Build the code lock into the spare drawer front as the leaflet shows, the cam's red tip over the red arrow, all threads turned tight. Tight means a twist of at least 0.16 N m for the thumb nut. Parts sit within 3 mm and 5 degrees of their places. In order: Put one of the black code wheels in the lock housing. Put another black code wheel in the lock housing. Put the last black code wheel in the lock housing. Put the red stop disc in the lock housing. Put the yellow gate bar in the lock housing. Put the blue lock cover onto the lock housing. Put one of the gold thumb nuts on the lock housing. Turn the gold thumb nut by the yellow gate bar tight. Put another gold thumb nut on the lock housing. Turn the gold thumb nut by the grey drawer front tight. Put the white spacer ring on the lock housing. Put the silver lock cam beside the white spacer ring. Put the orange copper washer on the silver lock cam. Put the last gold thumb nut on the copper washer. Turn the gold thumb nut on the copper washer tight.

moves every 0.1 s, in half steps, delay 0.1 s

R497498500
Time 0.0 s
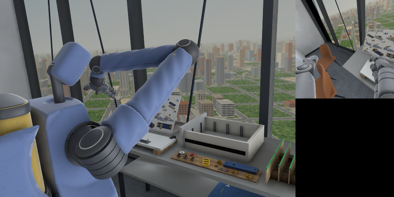C514 R419572612484542589595530503152t500408677i515590678m485590678e536518513

R497496500
R497488500e506494500
R497476500e506482500
R497466500e506472500
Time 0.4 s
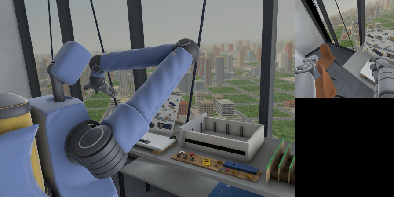C514 R419570612484542589595530503152t500408677i515590678m485590678e537517513

R496460499e506468500
R497450500e504460499
R497442500e504456496
R497448500e504460496
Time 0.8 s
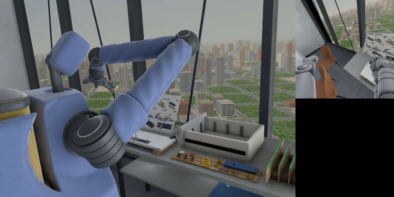C514 R419560612484542589595530503152t500408677i515590678m485590678e537508512

R496456499e504464499
R496460501e504466501
R496458501e506464500
R497460500e506466500
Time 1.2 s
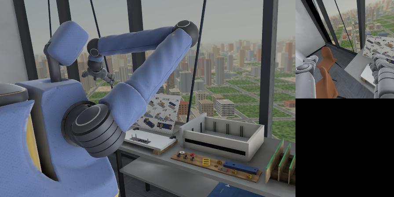C514 R419550612484542589595530503152t500408677i515590678m485590678e536498512

R496458499e506466500
R496460499e506466500
R497460500e506466500
R497458500e506466500
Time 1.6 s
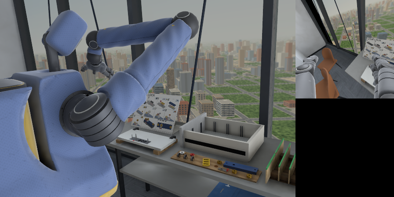C514 R419542612484542589595530503152t500408677i515590678m485590678e536489512

R497456500e506464500
R496456499e506464500
R494456500e506462500
R496458501e506464500
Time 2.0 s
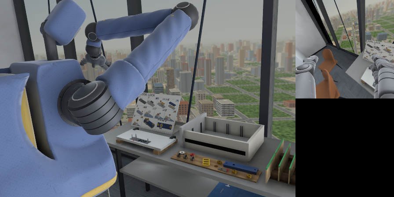C514 R419532612484542589595530503152t500408677i515590678m485590678e536480512

R497456500e506464500
R497454500e506464500
R497460500e506466500
R496470499e506470503
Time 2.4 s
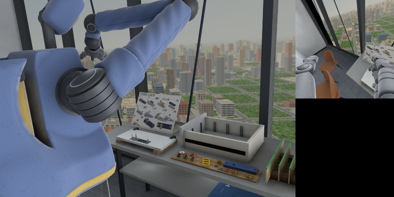C514 R419523612484542589595530503152t500408677i515590678m485590678e536471512

R496480499e506482503
R496490501
hold
hold
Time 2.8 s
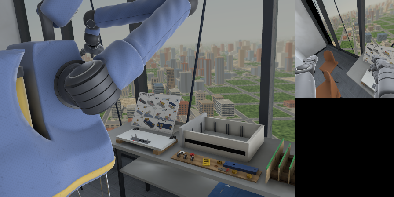C514 R419520612484542589595530503152t500408677i515590678m485590678e536465513

hold
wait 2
B495505500
B485515500
R489498500 B474526500
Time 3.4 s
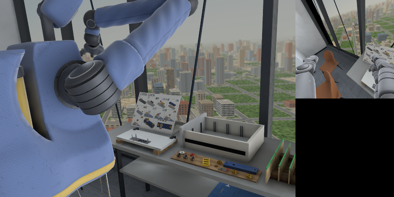C514 R419520612484542589595531503152t500408677i515590678m485590678e535465513

B467534500
B463538500
B463537500
B468533500
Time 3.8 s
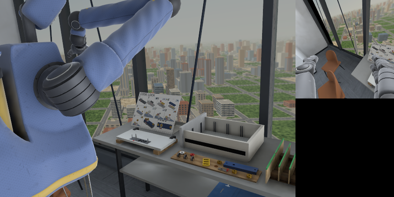C514 R397519613484542589595530503152t500408677i515590678m485590678e515465515

B476525500
B486514500
hold
hold
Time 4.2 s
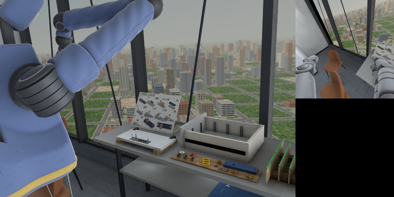C514 R382520615484542589595530503152t500408677i515590678m485590678e502466515

hold
hold
hold
hold
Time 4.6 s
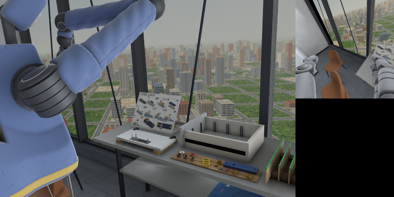C514 R384520614484542589595531503152t500408677i515590678m485590678e501465515

hold
hold
hold
R496498499
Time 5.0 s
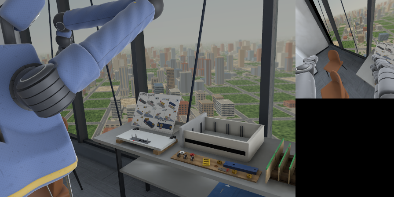C514 R383520614484542589595530503152t500408677i515590678m485590678e501465515

hold
hold
hold
hold
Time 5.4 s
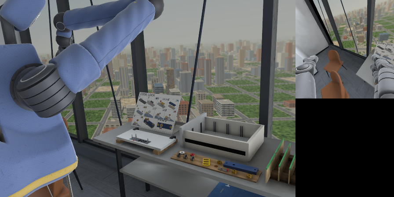C514 R383519614484542589595530503152t500408677i515590678m485590678e501465515

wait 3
R501502504497502503500t500504500i500496500m500496500
R511504509494506508500t500512500i500488500m500488500
R532510516491514517500
R552514522488522525500t500510499i500490499m500490499
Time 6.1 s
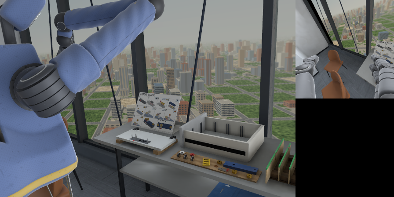C514 R385520615485543589594533500149t500413677i515585679m485585679e502466515

R570520526483528534500t500508499i500490499m500490499
R586526528480534539500t500507500i500489500m500489500
R596530527478540544500t500506500i500488500m500488500
R599530527480542545500t500506500i500487500m500487500
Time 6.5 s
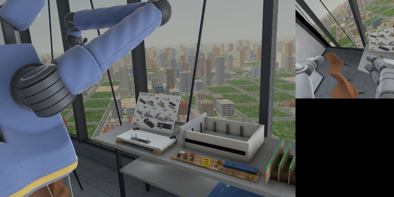C514 R401525620491550586581554477122t500426676i515571678m485571678e510473512

R599532521480542545500t500507500i500488500m500488500
R600534517481544544500t500508500i500495500m500495500
R599534513481544544500t500508500i500496500m500496500
R599536510482544542500t500509500e537518461
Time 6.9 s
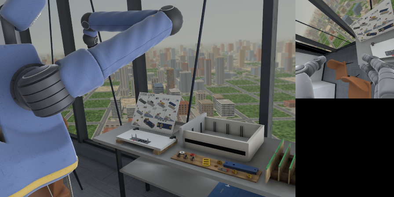C514 R424533625498561579545571447101t500434677i515557678m485557678e520484507

R599538507482546542500t500500501i500496500m500496500e532494452
R598536500482548542500t500509500i500489500m500489500
R599538496482548542500t500503500i500500501m500500501
R600542494484548541500t500509499i500496500m500496500e539544465
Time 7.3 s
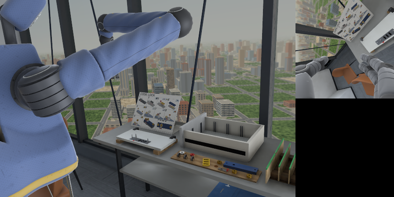C514 R447542625502571571499571429091t500440677i515553678m485553678e528487498

R601542491484550541500t500499500i500505500m500505500e533514454
R598540486484552541500e532512452
R595540480485552539500t500497500e535534458
R594544479485552539500e534550464
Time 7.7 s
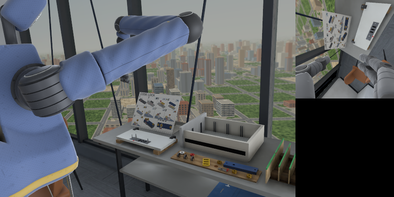C514 R470551623502579561451554432087t500444677i515553678m485553678e536492489

R597546476485554539500i500501500m500501500e530530457
R597546473484554538500e526510449
R592542466485554537500e528522451
R590544463485556537500e526522452
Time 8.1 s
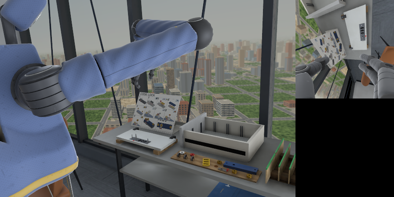C514 R494563616499586551411523460090t500443677i515555678m485555678e544500476

R590546460485556537500e523514449
R588544459485556537500e523526452
R585546453484558535500e525542454
R586548450483558534500e520530455
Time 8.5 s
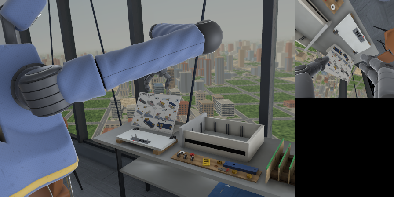C514 R514574606493590543400493501090t500443677i515555678m485555678e549505465

R584548446483558534500e518516449
R580544445484558532500e519526448
R577544439484558532500e519540451
R576546437483558534500e518542449
